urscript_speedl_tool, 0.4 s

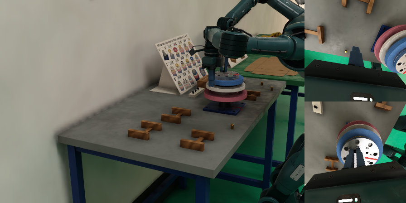R 322 436 1780, -1 100 0, 100 1 -7, 8. L 238 447 1579, 0 100 -1, 48 1 87, 0. Base. Camera 620, -1 31 95, 100 3 0

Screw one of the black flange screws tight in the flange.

speedl(in_tool([0.000, 0.000, 0.000, 0.00, -0.01, 0.43]), a=5) # right
rq_move(255) # right
speedl(in_tool([0.000, 0.000, 0.000, 0.00, 0.00, 0.00]), a=5) # left
rq_move(252) # left
set_base([0.000, 0.000, 0.000])
